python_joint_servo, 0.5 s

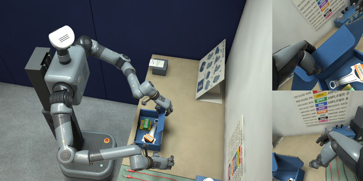R joints 15 64 -16 94 84 -41 41, 642 -349 1004, 15 71 -69, 96 -28 -8, 72, tips 17 2 123, 28 91 125, 6 91 125, -17 91 121. L joints 51 19 -54 92 19 -78 58, 626 -60 1007, 6 -2 -100, -98 19 -6, 30, tips 17 -17 123, 25 -63 124, 6 -66 124, -14 -61 121. Torso joints 728. Base. Camera 603 -1050 2406, -9 63 -77, 99 12 -2
right.servo_j([0.269, 1.122, -0.276, 1.644, 1.471, -0.720, 0.718])
right.gripper.move(0.072)
right.move_thumb(0.017, 0.002, 0.123)
right.move_index(0.028, 0.091, 0.125)
right.move_middle(0.006, 0.091, 0.125)
right.move_ring(-0.017, 0.091, 0.121)
left.servo_j([0.886, 0.338, -0.947, 1.605, 0.338, -1.367, 1.006])
left.gripper.move(0.030)
left.move_thumb(0.017, -0.017, 0.123)
left.move_index(0.025, -0.063, 0.124)
left.move_middle(0.006, -0.066, 0.124)
left.move_ring(-0.014, -0.061, 0.121)
torso.move(0.728)
base.move(0.000, 0.000, 0.000)

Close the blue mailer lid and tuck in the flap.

right.servo_j([0.147, 0.753, -0.246, 1.745, 0.300, -0.708, 1.675])
right.move_thumb(0.017, 0.003, 0.123)
right.move_index(0.027, 0.090, 0.125)
right.move_ring(-0.016, 0.091, 0.121)
left.servo_j([0.881, 0.338, -0.951, 1.601, 0.334, -1.360, 1.007])
left.gripper.move(0.009)
left.move_thumb(0.017, -0.028, 0.122)
left.move_index(0.024, -0.055, 0.123)
left.move_middle(0.006, -0.059, 0.124)
left.move_ring(-0.014, -0.056, 0.121)
